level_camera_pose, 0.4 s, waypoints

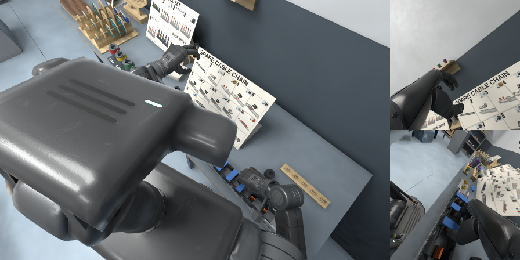R 172 763 140, 1 100 1, -67 0 74, 9, tips 17 29 124, 15 61 126, 7 45 63, -10 43 56, -22 42 51. L -27 479 537, 50 71 50, -50 71 -50, 41, tips 15 -19 124, 24 -75 125, 6 -74 125, -10 -40 66, -22 -39 59. Base. Camera 817, -3 88 46, 100 3 0
R543691285501600501433500574009t500500500i500500500m500500500r500500500l500500500 L493620384550571550450571450041t500500500i500500500m500500500r500500500l500500500 B500500500

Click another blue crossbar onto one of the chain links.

R543691285501600501433500574016t500494500i501506500m500500501r500500501 Lm500499500r500500499
